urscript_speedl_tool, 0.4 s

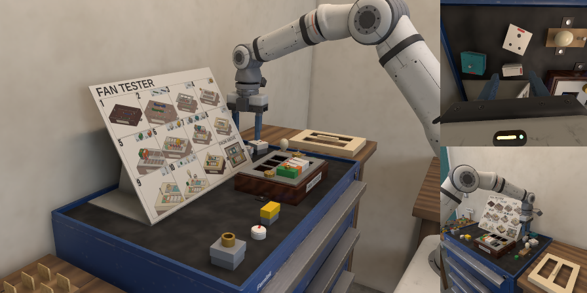R 79 316 1106, 0 100 0, 89 0 -46, 57. Camera 389, 0 30 95, 100 -1 0

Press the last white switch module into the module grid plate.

speedl(in_tool([-0.001, -0.004, 0.002, 0.00, 0.00, 0.00]), a=5)
rq_move(123)
